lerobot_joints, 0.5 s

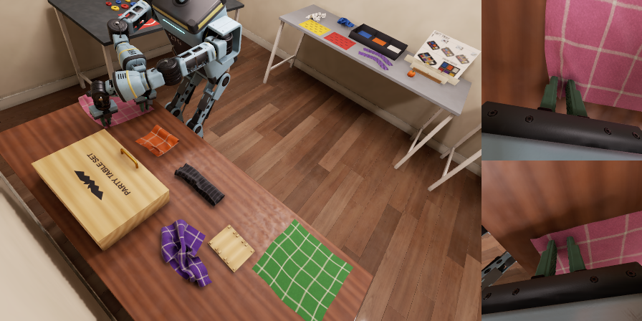R joints 108 -11 -102 69 84 -85 -2, 455 98 18, -1 -15 -99, 99 -12 1, 18. L joints 107 2 -100 33 101 -72 -67, 660 72 14, -1 -14 -99, -99 11 -1, 15. Torso joints 402. Base. Camera 1071 1064 1005, -57 -30 -76, -63 75 19
{"right_j1.pos": 107.7, "right_j2.pos": -10.7, "right_j3.pos": -102.2, "right_j4.pos": 68.6, "right_j5.pos": 84.4, "right_j6.pos": -85.4, "right_j7.pos": -2.2, "right_grip.pos": 17, "left_j1.pos": 107.3, "left_j2.pos": 1.7, "left_j3.pos": -100.4, "left_j4.pos": 33.0, "left_j5.pos": 101.0, "left_j6.pos": -72.5, "left_j7.pos": -66.9, "left_grip.pos": 14, "t1.pos": 402.5, "forward.pos": 0.0, "left.pos": 0.0, "turn_left.pos": 0.0}

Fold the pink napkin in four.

{"right_j1.pos": 107.6, "right_j2.pos": -10.8, "right_j3.pos": -102.1, "right_j4.pos": 67.6, "right_j5.pos": 84.4, "right_j6.pos": -85.4, "right_j7.pos": -3.0, "right_grip.pos": 10, "left_j1.pos": 107.3, "left_j2.pos": 3.5, "left_j3.pos": -100.7, "left_j4.pos": 36.8, "left_j5.pos": 100.4, "left_j6.pos": -71.5, "left_j7.pos": -64.8, "left_grip.pos": 8, "t1.pos": 402.3, "forward.pos": 0.0, "left.pos": -0.1, "turn_left.pos": 0.0}
